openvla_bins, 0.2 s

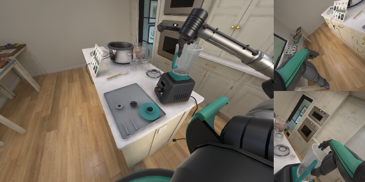R 240 -231 486, 23 35 91, 39 -89 24, 80, tips 15 0 125, 24 94 126, 6 94 125, -10 40 66, -21 39 60. L -554 76 146, -1 76 65, 50 57 -65, 96, tips 15 12 123, 21 -106 124, 4 -106 125, -13 -107 122, -28 -104 102. Base. Head -30 40. Camera 533, 1 -76 -65

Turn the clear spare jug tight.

111 106 154 128 128 128 214 128 127 127 128 128 128 128 128 128 128 128 128 128 128 128 128 128 128 128 128 128 255 128 128 128 128 128 128 128 128 128 128 128 128 128 128 128 128 128 128 128 128
